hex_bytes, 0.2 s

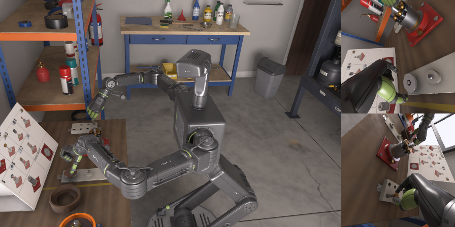R -385 928 1346, -40 91 9, -19 1 -98, 2, tips 15 34 124, 16 60 125, 6 44 69, -10 41 61, -21 39 55. L -406 926 955, -38 90 -22, 49 0 -87, 47, tips 15 -5 125, 15 -89 126, 6 -44 75, -10 -40 66, -22 -39 60. Base. Camera 992, 3 54 84, 100 -6 0

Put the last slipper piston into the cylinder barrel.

7F98007FA800800800FFF8008008008008008008018017EB8017FF7EF7FA8007EB800800800800800800838800800800800800800800800800800800800800800800800800800
